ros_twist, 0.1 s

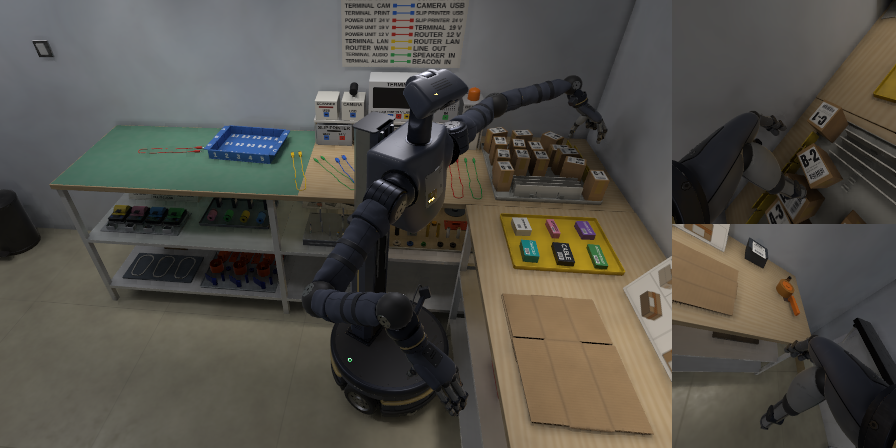R 415 -576 216, 0 0 -100, 100 0 0, 96, tips 15 -12 123, 21 106 124, 4 106 125, -13 107 122, -28 104 102. L 417 774 225, 0 0 -100, -99 -15 0, 89, tips 15 6 124, 24 -99 126, 6 -99 125, -10 -40 66, -21 -39 60. Base. Camera 572 -1114 1091, -47 62 -62, 81 59 -3

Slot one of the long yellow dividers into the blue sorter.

right_twist: {linear: {x: 0.000, y: 0.000, z: 0.000}, angular: {x: 0.00, y: 0.00, z: 0.00}}
right_gripper: {position: 0.096}
right_thumb: {thumb_x: 0.000, thumb_y: 0.000, thumb_z: 0.000}
right_index: {index_x: 0.000, index_y: 0.000, index_z: 0.000}
right_middle: {middle_x: 0.000, middle_y: 0.000, middle_z: 0.000}
right_ring: {ring_x: 0.000, ring_y: 0.000, ring_z: 0.000}
right_little: {little_x: 0.000, little_y: 0.000, little_z: 0.000}
left_twist: {linear: {x: 0.002, y: 0.001, z: -0.083}, angular: {x: 0.00, y: 0.00, z: 0.00}}
left_gripper: {position: 0.089}
left_thumb: {thumb_x: 0.000, thumb_y: 0.000, thumb_z: 0.000}
left_index: {index_x: 0.000, index_y: 0.000, index_z: 0.000}
left_middle: {middle_x: 0.000, middle_y: 0.000, middle_z: 0.000}
left_ring: {ring_x: 0.000, ring_y: 0.000, ring_z: 0.000}
left_little: {little_x: 0.000, little_y: 0.000, little_z: 0.000}
cmd_vel: {linear: {x: 0.000, y: 0.000}, angular: {z: 0.00}}
